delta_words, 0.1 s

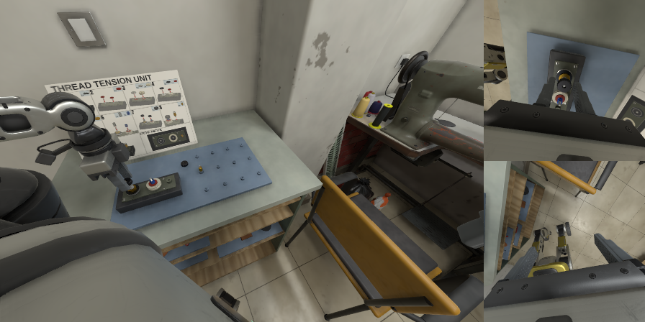R 287 165 33, 0 100 0, 87 0 -50, 110. L -326 357 281, 0 100 0, -33 0 95, 35. Base. Head 30 45. Camera 460, 0 71 71, 100 0 0

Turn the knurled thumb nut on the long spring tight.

R right 0 L right 0 ccw 8 close 23 B500500500
